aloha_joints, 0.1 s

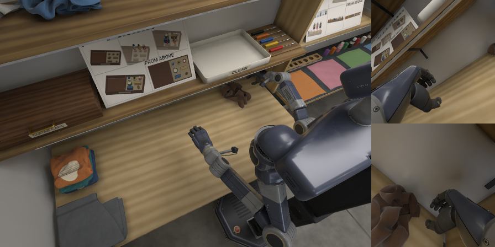R joints 5 23 4 77 18 -46 -23, 638 -222 114, 34 4 -94, 93 13 35, 32, tips 14 23 125, 21 70 125, 4 70 125, -13 71 122, -27 73 109. L joints -13 -44 39 129 -115 25 138, 362 308 196, 58 -1 -81, -81 0 -58, 40, tips 15 -20 124, 21 -75 125, 4 -74 125, -13 -75 122, -28 -77 109. Torso joints 677. Base. Camera -63 562 1063, 50 -22 -84, -42 -91 -1
[-0.229, -0.765, 0.675, 2.244, -2.000, 0.438, 2.408, 0.41, 0.015, -0.020, 0.124, 0.021, -0.075, 0.125, 0.004, -0.074, 0.125, -0.013, -0.075, 0.122, -0.028, -0.077, 0.109, 0.084, 0.404, 0.072, 1.348, 0.313, -0.806, -0.405, 0.33, 0.014, 0.023, 0.125, 0.021, 0.070, 0.125, 0.004, 0.070, 0.125, -0.013, 0.071, 0.122, -0.027, 0.073, 0.109, 0.677, 0.000, 0.000, 0.000]

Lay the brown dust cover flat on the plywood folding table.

[-0.230, -0.765, 0.677, 2.244, -1.996, 0.438, 2.406, 0.41, 0.015, -0.020, 0.124, 0.021, -0.075, 0.125, 0.004, -0.074, 0.125, -0.013, -0.075, 0.122, -0.028, -0.076, 0.109, 0.084, 0.405, 0.072, 1.349, 0.312, -0.806, -0.405, 0.34, 0.015, 0.023, 0.125, 0.021, 0.070, 0.125, 0.004, 0.071, 0.125, -0.013, 0.071, 0.122, -0.027, 0.074, 0.109, 0.677, 0.000, 0.000, 0.000]
